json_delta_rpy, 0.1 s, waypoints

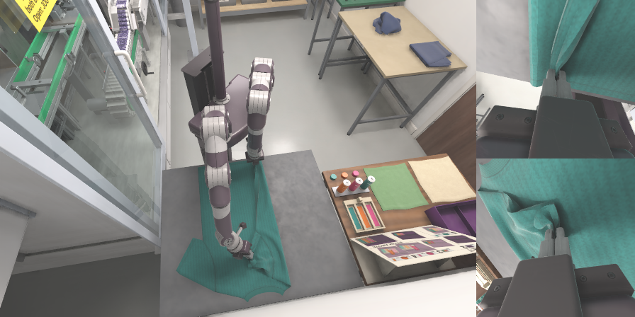R 447 -502 163, 50 10 -86, -78 -37 -50, 5. L 200 -66 164, -5 18 -98, -73 -68 -9, 5. Base. Camera 512 -666 1302, -30 42 -85, 82 57 -1

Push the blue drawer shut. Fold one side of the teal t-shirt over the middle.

{"right": {"position": {"x": -8.2, "y": -5.7, "z": 2.0}, "grip": 0.30}, "left": {"rotation": {"roll": -0.6, "pitch": -0.1, "yaw": 0.0}, "grip": 0.30}}
